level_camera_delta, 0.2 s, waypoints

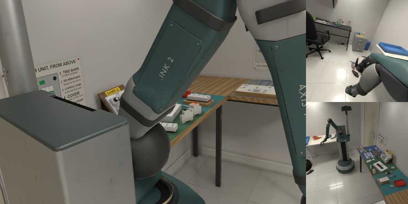R 370 454 275, 36 91 22, 52 0 -85, 38, tips 15 10 124, 15 83 126, 6 43 74. Base. Camera 586, -2 31 95, 100 6 0

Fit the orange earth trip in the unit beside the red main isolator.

R501500501501500501501t500499500i500500500m500500499 B537501523
